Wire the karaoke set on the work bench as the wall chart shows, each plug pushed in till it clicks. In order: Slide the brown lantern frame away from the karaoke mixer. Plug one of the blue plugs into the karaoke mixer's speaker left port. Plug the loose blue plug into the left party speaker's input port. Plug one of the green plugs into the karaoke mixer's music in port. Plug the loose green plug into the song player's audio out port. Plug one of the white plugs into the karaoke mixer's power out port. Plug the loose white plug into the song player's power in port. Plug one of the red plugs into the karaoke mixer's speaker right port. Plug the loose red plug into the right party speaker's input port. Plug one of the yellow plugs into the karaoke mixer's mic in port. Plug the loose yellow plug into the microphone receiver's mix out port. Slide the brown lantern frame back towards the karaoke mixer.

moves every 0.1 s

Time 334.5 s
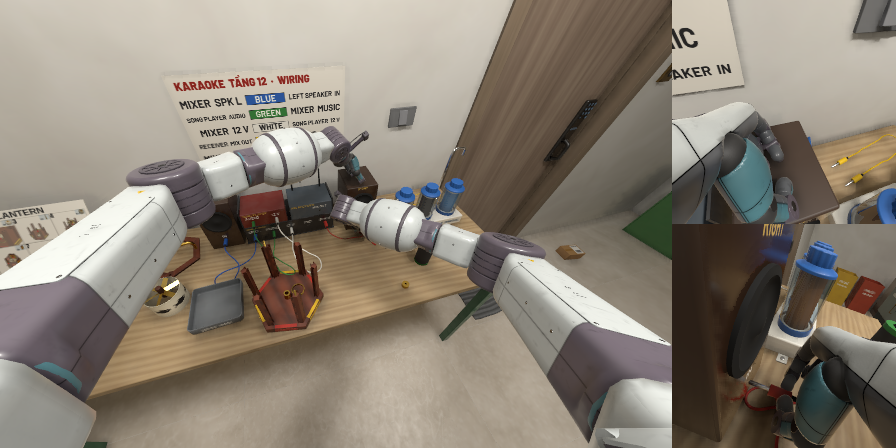C545 R531676416494596526597500524001t525542633i528569636m509556579e591601320 L524627444552585500524485404013t524466633i526420633m509446593e422567336 E500545

R499498509e495495505 Li496491507
R499498508 Li496490507
hold
Li496489506
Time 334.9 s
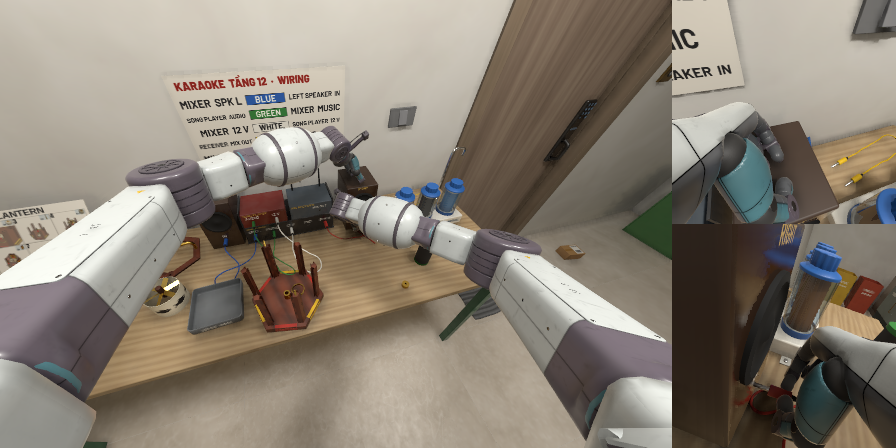C545 R530676418494596526597500524001t525542633i528570636m509556579e589600321 L524627444552585500524485404014t524466633i526420635m509446593e422567336 E500545

hold
Li496488506
hold
R500500503 Li496488506
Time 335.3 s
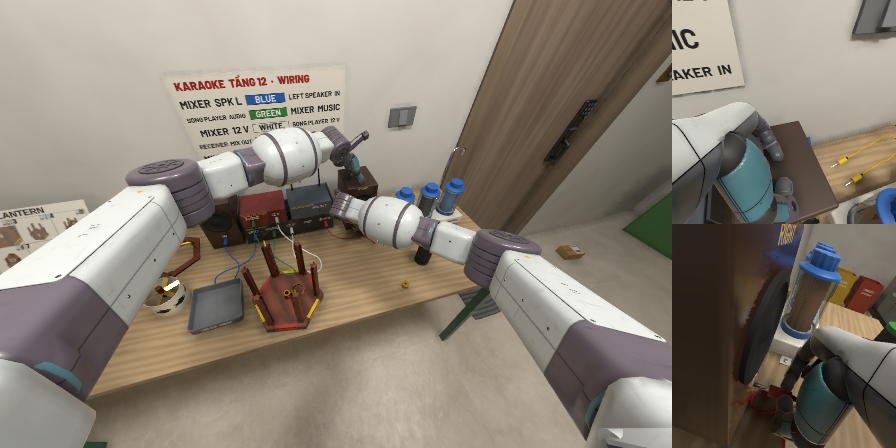C545 R530676418494596526597500524001t525542633i528570636m509556579e589600321 L524627444552585500524485404014t524466633i526419635m509446593e422567336 E500545

R500500504 Li496488506
R500501506 Li496487506
hold
Li496487506
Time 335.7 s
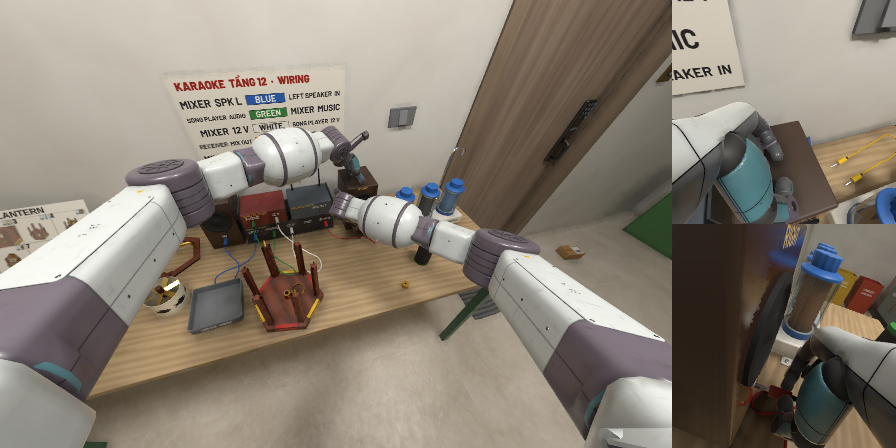C545 R530676419494596526597500524001t525542633i528570636m509556579e588600322 L524626444552585500524485404014t524466633i526418635m509446593e422567336 E500545

Rt501508497i502490494 Li496487506
Ri501491494
Li496487506
R499502506t501510496i501489493 Li496486506
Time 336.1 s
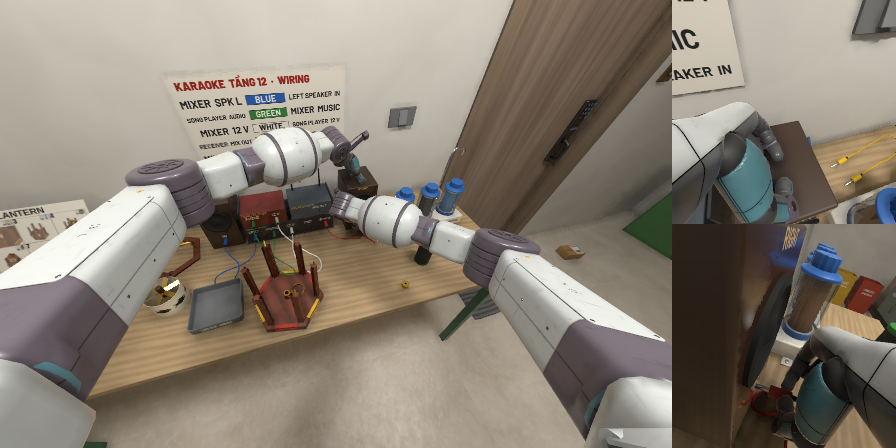C545 R530676419494596526597500524001t525542633i527569636m509556579e588600322 L524626444552585500524485404014t524466633i526418635m509446593e422567336 E500545

R498502510t501507498i502492496
R497501513t502508497i502492495
R497501516t502509496i502490494
R497502517t503511495i502489493
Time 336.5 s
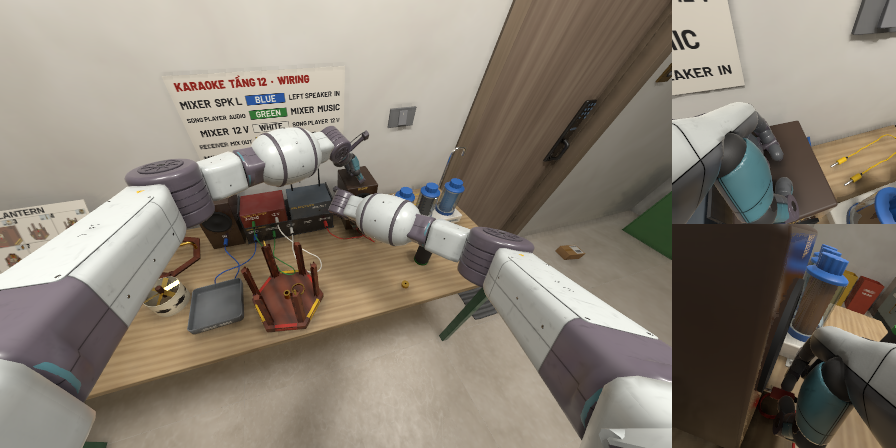C545 R529676422494596526597500523001t523541633i527569636m509556579e586600323 L524626444552585500524485404015t524466633i526417636m509446593e422567336 E500545

R497502518t504513494i503487492
R497502518t505514494i503486491
R497501518t505516493i502484490
R498503515
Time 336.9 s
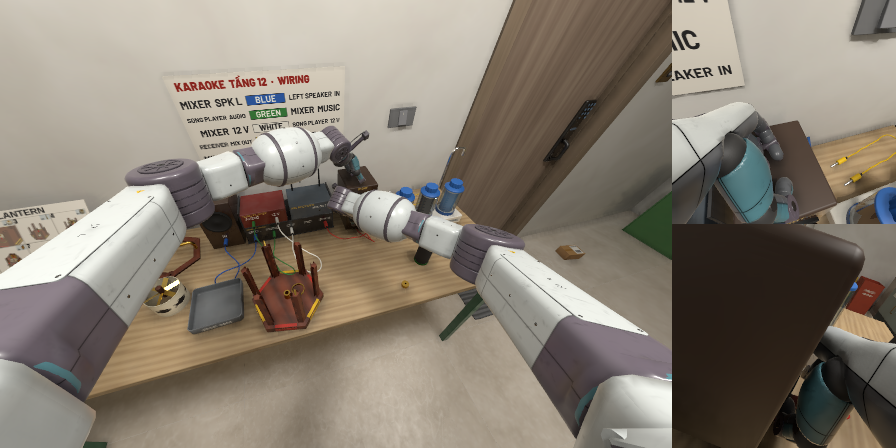C545 R528675427494596526597500523002t522541634i529569636m509556579e581599325 L524626444552585500524485404015t524466633i525416636m509446593e422567337 E500545

R498503511t504517492i499485491
Li497488504
hold
Li497489504
hold
R499504508
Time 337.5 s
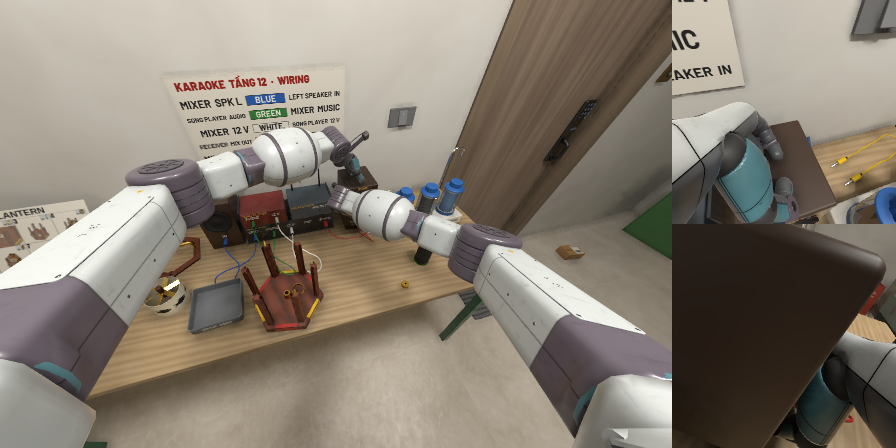C545 R528675428494596526597500523002t522541634i527569636m509556579e580599325 L524626444552585500524485404015t524467633i525416635m509446593e422567336 E500545

R498504510
Rt503517491
Li497490504
hold
Li497491504
Li497492504
R499503508t504514493i503488493 Li497492505
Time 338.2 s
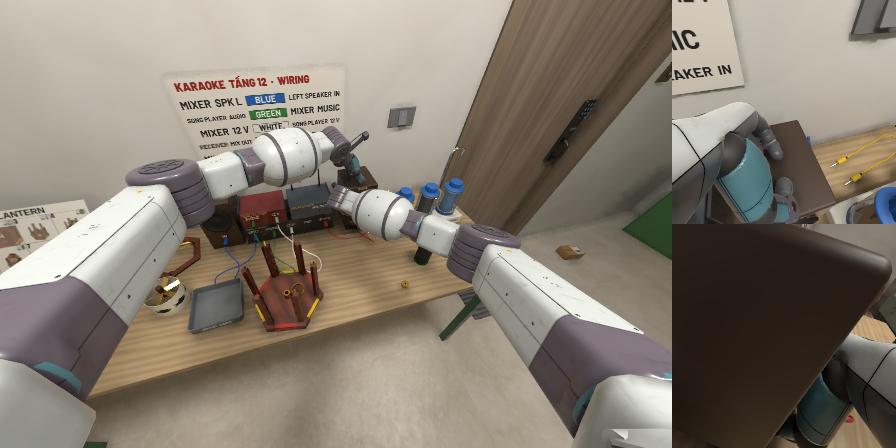C545 R528675428494596526597500523002t522541634i527569636m509556579e580599325 L524626444552585500524485404016t524467633i525416635m509446593e422567337 E500545

R499501508t504511495i502490495
R500500507500500500500t503509496i501492496
R500499506t502508496i500493496e501495503 Li497493504
R501499504t502507497i501494496
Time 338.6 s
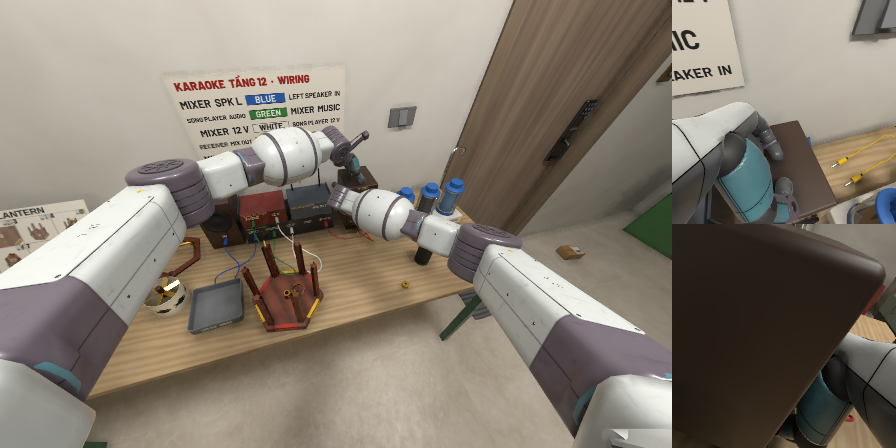C545 R528675428494596527597500523002t522541634i527569636m509556579e580599325 L524626444552585500524485404015t524467633i526417636m509446593e422567336 E500545

R501500502t502506497
R501500501i501495497
R501500501t502505497
hold
hold
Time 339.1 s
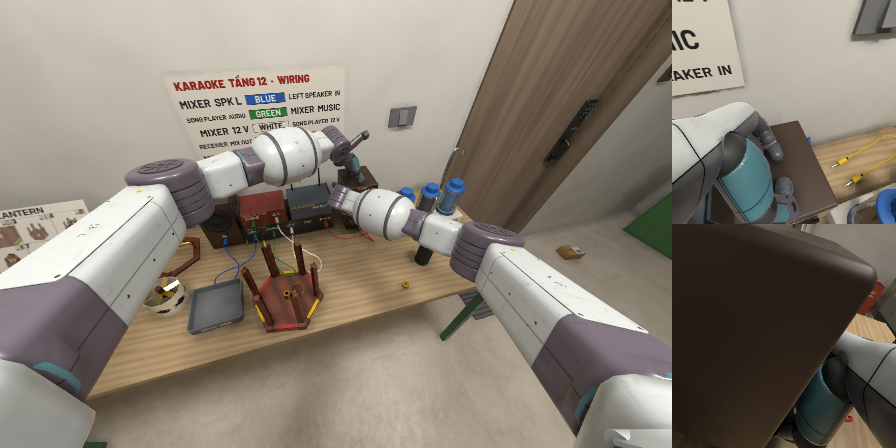C545 R528674427494596527597500523003t523540634i527569636m509556579e581598325 L524626444552585500524485404015t524467633i526418635m509446593e422567336 E500545

Rt500503499i500498499
Rt500501500i500501500
Rt500499500
Ri500502500
hold
